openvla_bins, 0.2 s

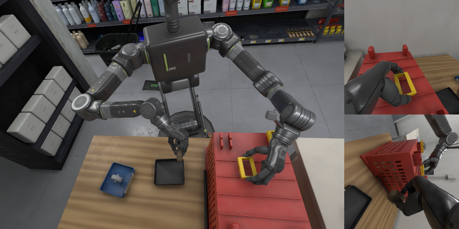R 31 157 737, 4 96 29, 99 0 -15, 6, tips 16 32 123, 15 61 125, 7 45 62, -10 42 56, -22 42 51. L 265 182 613, -54 48 69, 2 -81 59, 65, tips 15 -8 125, 23 -88 125, 6 -88 125, -10 -42 56, -22 -41 51. Base. Camera 908, -13 -58 -80

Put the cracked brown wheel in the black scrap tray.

112 150 153 128 128 128 0 128 128 128 128 128 128 128 128 128 128 128 128 128 128 128 128 128 128 128 128 128 134 128 128 128 128 128 128 128 128 128 128 128 128 128 128 128 128 128 128
